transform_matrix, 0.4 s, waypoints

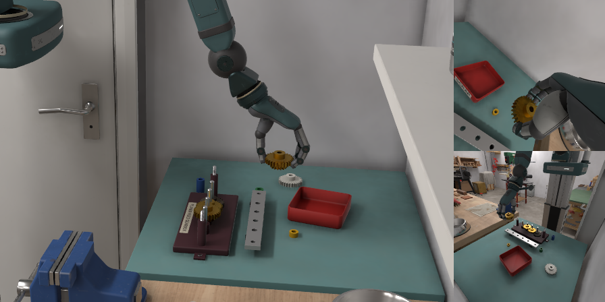R 637 -9 187, -1 0 -100, 100 -4 -1, 47, tips 15 15 124, 22 77 125, 4 77 125. Camera 639 -1455 775, -7 93 -37, 100 9 3
matrix: 0.042 0.999 -0.005 0.637 0.999 -0.042 0.000 -0.009 0.000 -0.005 -1.000 0.187; gripper: 0.047; thumb: 0.015 0.015 0.124; index: 0.022 0.077 0.125; middle: 0.004 0.077 0.125

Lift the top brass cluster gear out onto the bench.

matrix: 0.018 1.000 0.005 0.726 1.000 -0.018 0.002 0.004 0.002 0.005 -1.000 0.154; gripper: 0.032; thumb: 0.017 0.032 0.122; index: 0.021 0.067 0.123; middle: 0.004 0.070 0.123
